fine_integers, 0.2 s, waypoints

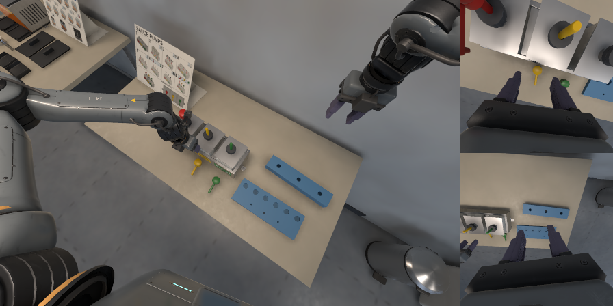R 570 -180 460, 1 0 -100, -2 -100 0, 46. L 441 272 188, 16 -2 -99, -15 -99 0, 60. Base. Head 19 69. Camera 213 18 870, 35 12 -93, 32 -95 0
57006,-18038,45971,-31399,264,-85,4552,44130,27237,18821,31126,-2286,2473,6008,0,0,0,3303,11975

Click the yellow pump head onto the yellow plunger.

56985,-18036,45928,-31397,262,-82,4552,42912,26396,14117,31179,-1470,2783,6008,-2,-10,0,3291,11952
